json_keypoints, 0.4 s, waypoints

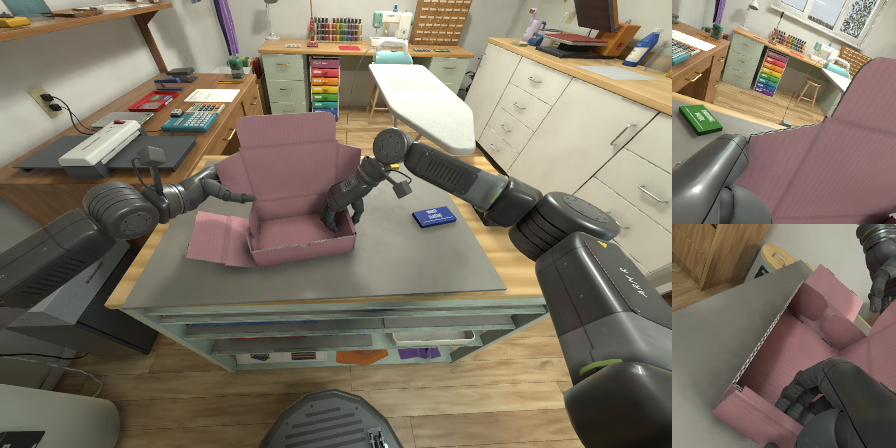R 530 -102 41, 0 -3 -100, -7 100 -3, 29, tips 15 27 123, 21 71 125, 4 72 124, -12 70 122, -28 70 109. L 590 115 130, 15 -85 -50, -99 -15 -3, 37, tips 15 -21 124, 22 -72 125, 4 -73 125, -12 -73 122, -28 -75 109. Base. Head -9 39. Camera 156 -12 468, 66 -12 -74, -16 -99 3
{"right": {"points": [530.1, -98.2, 161.4, 531.7, -126.6, 42.2, 528.4, -77.3, 40.7], "thumb": [15.5, 26.6, 123.4], "index": [20.9, 70.5, 124.5], "middle": [4.0, 71.6, 124.4], "ring": [-12.4, 69.8, 121.6], "little": [-27.8, 70.0, 109.5]}, "left": {"points": [572.1, 217.0, 190.4, 561.9, 110.6, 129.1, 617.8, 119.2, 130.9], "thumb": [14.9, -21.0, 124.2], "index": [21.7, -72.5, 125.4], "middle": [3.9, -72.6, 125.0], "ring": [-12.2, -72.8, 121.8], "little": [-27.9, -74.9, 109.1]}, "base": [0.0, 0.0, 0.000], "head": [-0.159, 0.677]}

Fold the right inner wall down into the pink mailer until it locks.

{"right": {"points": [530.0, -99.5, 160.7, 531.6, -122.4, 42.0, 529.6, -92.9, 40.0], "thumb": [15.9, 33.7, 122.5], "index": [20.9, 64.6, 124.2], "middle": [4.0, 68.3, 124.4], "ring": [-12.4, 67.8, 121.6], "little": [-27.8, 67.8, 109.5]}, "left": {"points": [572.1, 216.4, 190.5, 561.9, 110.1, 129.0, 617.8, 118.7, 130.9], "thumb": [15.2, -21.4, 123.9], "index": [20.7, -72.5, 125.4], "middle": [3.9, -72.5, 124.9], "little": [-27.9, -75.0, 109.1]}}
